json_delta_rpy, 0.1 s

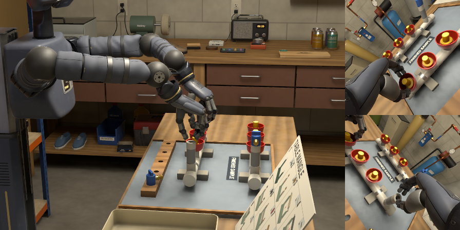R 592 -369 1034, 1 0 -100, 94 34 1, 16, tips 15 31 124, 24 62 126, 6 62 126, -10 40 66, -21 39 59. L 608 -80 991, 0 0 -100, -94 34 0, 39, tips 15 -20 124, 23 -74 125, 6 -74 125, -10 -40 66, -21 -39 59. Camera 684 -1976 1600, -9 95 -30, 100 9 -1

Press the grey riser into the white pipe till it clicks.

{"right": {"position": {"x": -0.1, "y": -0.1, "z": 0.4}, "thumb": {"thumb_x": -0.1, "thumb_y": 0.6, "thumb_z": 0.9}, "index": {"index_x": 0.5, "index_y": -3.8, "index_z": 0.5}, "middle": {"middle_x": 0.0, "middle_y": -3.8, "middle_z": 0.9}}}
